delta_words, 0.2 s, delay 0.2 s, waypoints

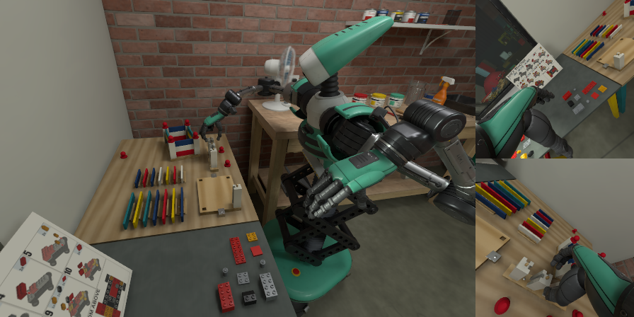R -110 486 988, -1 100 1, -98 0 -20, 44, tips 15 17 124, 23 76 125, 6 76 125, -10 41 66, -21 40 59. L 217 317 350, 0 100 -1, 100 0 6, 96, tips 15 12 123, 21 -106 124, 4 -106 125, -13 -107 122, -28 -104 102. Base. Camera 1385, 2 52 86, 100 -3 0

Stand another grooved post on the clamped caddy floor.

R right 1 down 26 close 1t500500500i500500500m500500500r500500500l500500500 L right 0 tipaway 0 B500500500
